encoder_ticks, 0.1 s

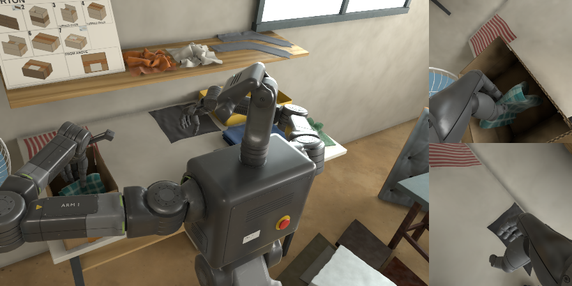R joints 73 40 -74 89 55 -63 35, 590 -168 928, 0 0 -100, 96 27 0, 44, tips 15 17 124, 21 76 125, 4 76 125, -13 77 122, -27 79 109. L joints 103 76 -100 121 76 -73 48, 401 323 985, -24 0 -97, -97 0 24, 0, tips 13 -35 125, 17 -50 125, 4 -50 126, -13 -47 122, -28 -61 109. Torso joints 305. Base. Camera -490 480 1805, 65 -47 -60, -52 -85 10
2883,2502,1211,3064,2677,1334,2450,44,15,17,124,21,76,125,4,76,125,-13,77,122,-27,79,109,3223,2913,910,3427,2910,1214,2589,0,13,-35,125,17,-50,125,4,-50,126,-13,-47,122,-28,-61,109,305,0,0,2048

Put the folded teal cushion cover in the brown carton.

2883,2502,1211,3064,2677,1334,2450,44,15,17,125,21,76,125,4,76,125,-13,77,122,-28,78,110,3192,2907,897,3419,2895,1236,2592,0,17,-58,117,19,-36,120,4,-44,122,-13,-47,122,-28,-61,109,305,0,0,2048
